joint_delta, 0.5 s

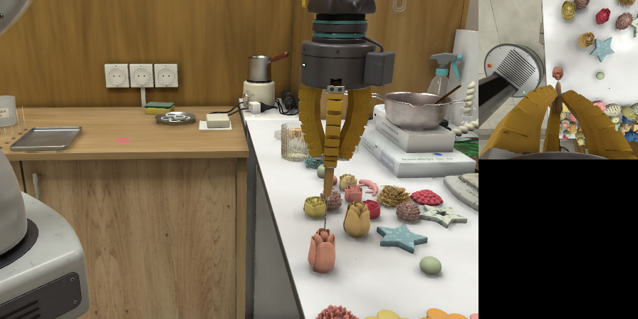R joints 30 31 98 51 90, 434 -214 167, 1 0 -100, 87 -49 1, 10. Torso joints 431. Camera -61 -494 360, 71 62 -33, 66 -75 1

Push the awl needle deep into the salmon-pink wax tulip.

R500508508486500496
